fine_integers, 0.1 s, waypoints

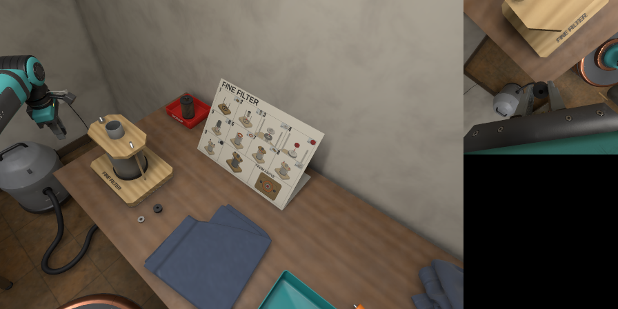R 530 362 1019, 0 1 -100, -63 -78 -1, 28. Base. Camera 281 -432 1654, 56 33 -76, 52 -85 1
52971,36198,101896,-29518,10474,25,2753,0,0,0

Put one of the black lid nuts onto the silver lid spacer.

62045,28126,111512,-31268,3282,15,0,-1,-25,-9
